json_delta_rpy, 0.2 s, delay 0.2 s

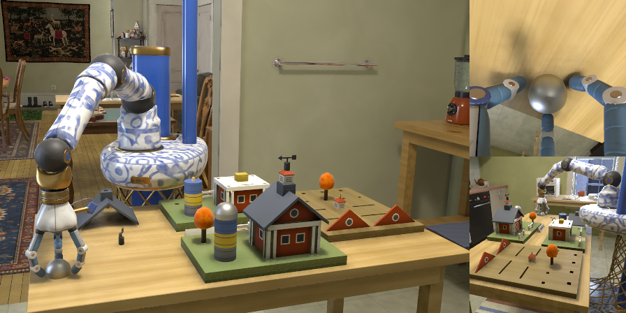R 664 -55 0, 0 0 -100, 94 33 0, 64, tips 0 -39 147, 35 20 147, -35 20 147. Base. Camera 1735 367 488, -98 -3 -21, -4 100 2

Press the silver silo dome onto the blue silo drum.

{"arm": {"position": {"x": 0.4, "y": 0.1, "z": -0.1}, "grip": 0.34, "thumb": {"thumb_x": 0.0, "thumb_y": 3.7, "thumb_z": 0.0}, "index": {"index_x": -3.6, "index_y": -0.9, "index_z": 0.0}, "middle": {"middle_x": 2.5, "middle_y": -2.3, "middle_z": 0.0}}}
